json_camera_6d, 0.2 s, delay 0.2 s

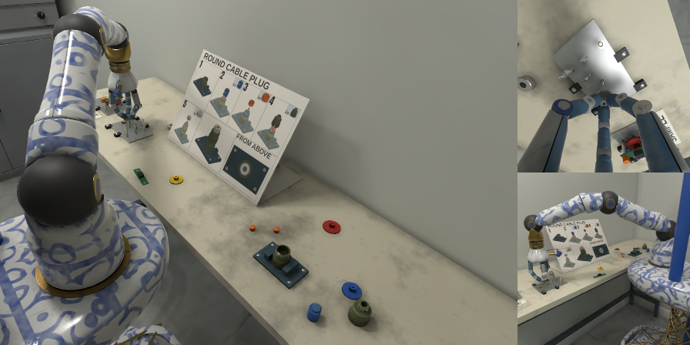R -433 -195 1138, -8 80 60, -93 -28 25, 8, tips 0 -12 146, 10 7 146, -10 6 146. Base. Camera 612, 9 -79 -60
{"arm": {"position": [-0.433, -0.195, 1.138], "rotation": [-0.371, 0.536, -0.759, -0.925, -0.283, 0.252], "gripper": 0.008, "thumb": [0.000, -0.012, 0.146], "index": [0.010, 0.007, 0.146], "middle": [-0.010, 0.006, 0.146]}, "base": [0.000, 0.000, 0.000]}

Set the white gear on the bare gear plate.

{"arm": {"position": [-0.432, -0.193, 1.139], "rotation": [-0.394, 0.516, -0.761, -0.916, -0.291, 0.276], "gripper": 0.000, "thumb": [0.000, -0.011, 0.145], "index": [0.006, 0.005, 0.144], "middle": [-0.006, 0.005, 0.144]}, "base": [0.000, 0.000, 0.000]}
